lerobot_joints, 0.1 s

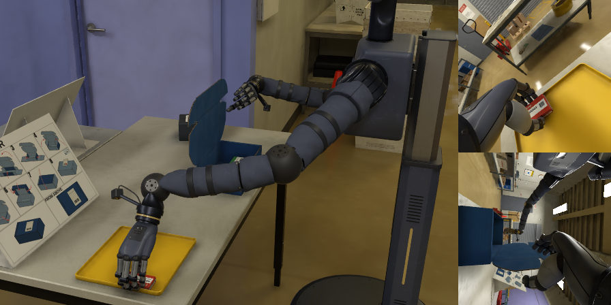R joints 29 34 -18 81 127 -81 -135, 544 -149 946, 49 80 -34, -67 60 44, 60, tips 15 9 124, 21 84 125, 4 84 125, -13 86 122, -28 87 109. L joints 44 58 -45 50 33 -70 82, 519 698 782, 0 0 -100, -6 -100 0, 42, tips 15 -20 124, 21 -78 125, 4 -77 125, -13 -74 122, -28 -74 109. Torso joints 666. Base. Camera -48 1661 1572, 30 -87 -39, -95 -32 1
{"right_j1.pos": 29.0, "right_j2.pos": 34.2, "right_j3.pos": -17.7, "right_j4.pos": 81.0, "right_j5.pos": 126.7, "right_j6.pos": -81.2, "right_j7.pos": -134.7, "right_grip.pos": 63, "right_thumb_x.pos": 14.7, "right_thumb_y.pos": 9.1, "right_thumb_z.pos": 124.3, "right_index_x.pos": 21.2, "right_index_y.pos": 84.2, "right_index_z.pos": 125.3, "right_middle_x.pos": 3.8, "right_middle_y.pos": 84.4, "right_middle_z.pos": 124.9, "right_ring_x.pos": -12.8, "right_ring_y.pos": 85.6, "right_ring_z.pos": 121.9, "right_little_x.pos": -27.7, "right_little_y.pos": 87.4, "right_little_z.pos": 109.2, "left_j1.pos": 44.4, "left_j2.pos": 57.9, "left_j3.pos": -44.7, "left_j4.pos": 50.0, "left_j5.pos": 32.6, "left_j6.pos": -70.4, "left_j7.pos": 81.6, "left_grip.pos": 44, "left_thumb_x.pos": 15.4, "left_thumb_y.pos": -20.3, "left_thumb_z.pos": 124.0, "left_index_x.pos": 20.6, "left_index_y.pos": -78.2, "left_index_z.pos": 125.4, "left_middle_x.pos": 3.6, "left_middle_y.pos": -76.7, "left_middle_z.pos": 125.1, "left_ring_x.pos": -12.5, "left_ring_y.pos": -73.9, "left_ring_z.pos": 121.7, "left_little_x.pos": -27.9, "left_little_y.pos": -73.8, "left_little_z.pos": 109.3, "t1.pos": 665.7, "forward.pos": 0.0, "left.pos": 0.0, "turn_left.pos": 0.0}

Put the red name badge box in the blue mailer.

{"right_j1.pos": 28.9, "right_j2.pos": 34.2, "right_j3.pos": -17.6, "right_j4.pos": 81.1, "right_j5.pos": 126.8, "right_j6.pos": -81.3, "right_j7.pos": -134.8, "right_grip.pos": 63, "right_thumb_x.pos": 14.8, "right_thumb_y.pos": 9.3, "right_thumb_z.pos": 124.3, "right_index_x.pos": 21.2, "right_index_y.pos": 83.9, "right_index_z.pos": 125.3, "right_middle_x.pos": 3.8, "right_middle_y.pos": 84.0, "right_middle_z.pos": 124.9, "right_ring_x.pos": -12.7, "right_ring_y.pos": 85.8, "right_ring_z.pos": 121.9, "right_little_x.pos": -27.7, "right_little_y.pos": 86.8, "right_little_z.pos": 109.2, "left_j1.pos": 45.4, "left_j2.pos": 60.8, "left_j3.pos": -46.4, "left_j4.pos": 54.8, "left_j5.pos": 34.7, "left_j6.pos": -73.2, "left_j7.pos": 82.6, "left_grip.pos": 26, "left_thumb_x.pos": 16.3, "left_thumb_y.pos": -39.3, "left_thumb_z.pos": 119.7, "left_index_x.pos": 20.5, "left_index_y.pos": -68.7, "left_index_z.pos": 123.8, "left_middle_x.pos": 4.1, "left_middle_y.pos": -67.8, "left_middle_z.pos": 123.0, "left_ring_x.pos": -12.4, "left_ring_y.pos": -72.2, "left_ring_z.pos": 121.6, "left_little_x.pos": -27.8, "left_little_y.pos": -74.2, "left_little_z.pos": 109.3, "t1.pos": 666.3, "forward.pos": 0.0, "left.pos": 0.0, "turn_left.pos": 0.0}
